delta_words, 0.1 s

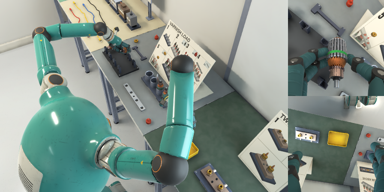R 96 781 576, 0 100 0, -68 0 73, 126, tips 0 -75 146, 12 74 147, -12 74 147. L -152 1011 1221, 47 84 26, 84 -33 -44, 30, tips 0 27 145, 12 -22 146, -12 -20 146. Base. Camera 1144, -3 76 65, 100 4 0

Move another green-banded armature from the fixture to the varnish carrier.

R right 0 tipaway 0 L right 39 up 4 near 39 tipnear 13 ccw 11 tipleft 1 close 14t500472488i500523491m500522491 B500500500
